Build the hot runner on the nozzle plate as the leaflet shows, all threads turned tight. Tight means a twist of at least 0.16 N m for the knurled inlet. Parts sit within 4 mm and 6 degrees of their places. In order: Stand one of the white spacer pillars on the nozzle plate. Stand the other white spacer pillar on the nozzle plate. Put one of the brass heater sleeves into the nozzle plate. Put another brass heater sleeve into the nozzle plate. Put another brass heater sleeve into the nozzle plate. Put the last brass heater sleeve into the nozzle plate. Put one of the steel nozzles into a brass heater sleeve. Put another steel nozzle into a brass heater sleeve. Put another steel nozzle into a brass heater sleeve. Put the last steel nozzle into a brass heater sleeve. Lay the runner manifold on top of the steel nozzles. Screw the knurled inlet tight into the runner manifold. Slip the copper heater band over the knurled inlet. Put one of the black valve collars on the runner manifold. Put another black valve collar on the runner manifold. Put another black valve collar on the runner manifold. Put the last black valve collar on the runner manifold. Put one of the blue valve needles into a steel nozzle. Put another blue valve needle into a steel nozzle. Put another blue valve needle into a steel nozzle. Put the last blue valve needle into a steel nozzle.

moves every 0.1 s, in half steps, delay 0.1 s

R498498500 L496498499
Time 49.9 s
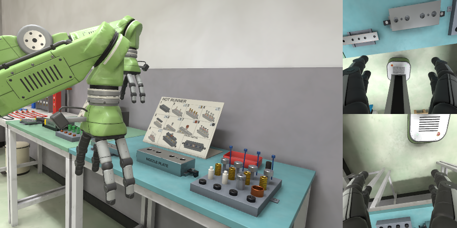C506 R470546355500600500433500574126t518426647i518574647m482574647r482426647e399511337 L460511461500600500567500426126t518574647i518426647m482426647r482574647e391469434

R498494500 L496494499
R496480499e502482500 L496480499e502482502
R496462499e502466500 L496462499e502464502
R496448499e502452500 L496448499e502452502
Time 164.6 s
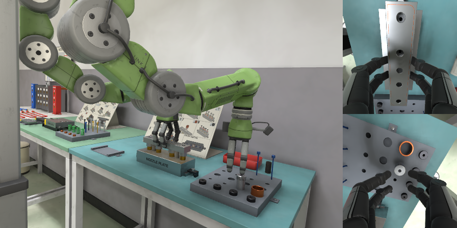C506 R555556416500600500468500405034t518475647i518525647m482525647r482475646e493502370 L499556473500600500563500578038t518526646i518473646m482473646r482526646e432504437

Lt500501500i500499500m500499500r500501500
Lt500501500i500499500m500499500r500501500
Lt500501500i500498500m500498500r500501500
L496500497t500505500i500495500m500495500r500505500
Lt500506500i500494500m500494500r500506500
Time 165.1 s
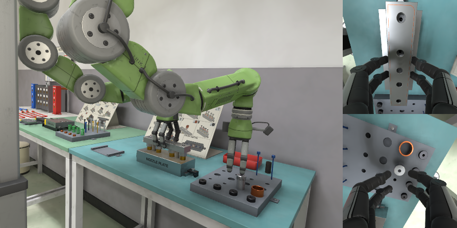C506 R555556415500600500468500405034t518475647i518525647m482525647r482475646e493502370 L499556473500600500563500578043t518529647i518470647m482470647r482529646e432504437

Li500496500m500496500
hold
L498498500
L498490500
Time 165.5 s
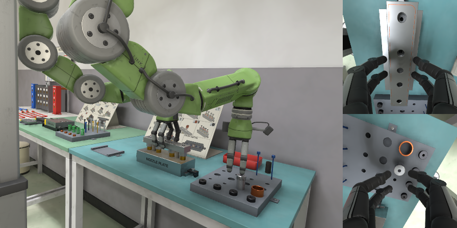C506 R555556415500600500468500405034t518475647i518525647m482525647r482475646e493502370 L499556473500600500563500578054t518535647i518465647m482465647r482535646e432504437

L498478500
L498460500
L494448499
L483446506
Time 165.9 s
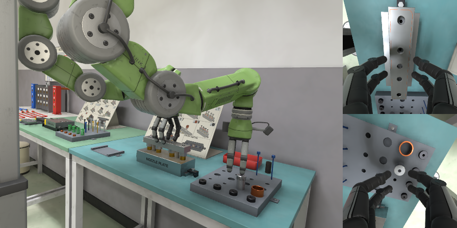C506 R555556415500600500468500405034t518475647i518525647m482525647r482475646e493502370 L499550473500600500563500578054t518535647i518465647m482465647r482535646e432503437

L468452514
L441468528
L417486543
L402496551
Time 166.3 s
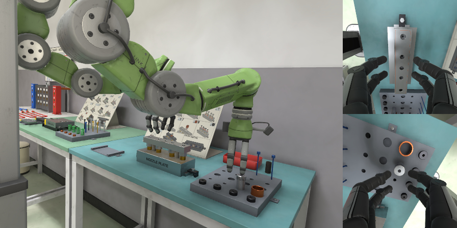C506 R555556415499600500468500405034t518475647i518525647m482525647r482475646e493502370 L490542477500600500563500578054t518535647i518465647m482465647r482535646e429499437

L398498552
L396500552
L396500552
L395500554
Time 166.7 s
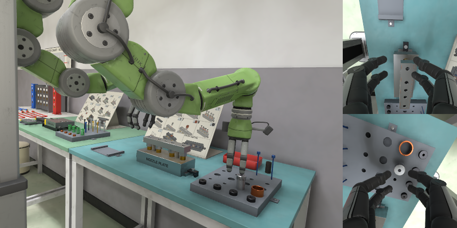C506 R555556415500600500468500405034t518475647i518525647m482525647r482475646e493502370 L469541489501600500563500578054t518535647i518465647m482465647r482535646e417500436

L395500554
L398500552
L398500552
L400500552
